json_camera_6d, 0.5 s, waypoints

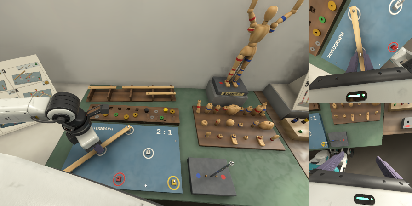R 387 149 222, 0 65 76, 96 21 -18, 128. L -225 179 518, 0 65 76, 66 57 -48, 19. Base. Head 16 50. Camera 566, 0 -65 -76
{"right": {"position": [0.387, 0.149, 0.222], "rotation": [0.277, -0.733, 0.621, 0.961, 0.212, -0.179], "gripper": 0.128}, "left": {"position": [-0.225, 0.179, 0.518], "rotation": [0.749, -0.504, 0.430, 0.663, 0.572, -0.484], "gripper": 0.019}, "base": [0.000, 0.000, 0.000], "head": [0.281, 0.868]}

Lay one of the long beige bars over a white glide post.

{"right": {"position": [0.387, 0.149, 0.222], "rotation": [0.277, -0.733, 0.621, 0.961, 0.212, -0.179], "gripper": 0.128}, "left": {"position": [-0.225, 0.184, 0.525], "rotation": [0.749, -0.505, 0.429, 0.663, 0.572, -0.483], "gripper": 0.000}, "base": [0.000, 0.000, 0.000], "head": [0.281, 0.868]}
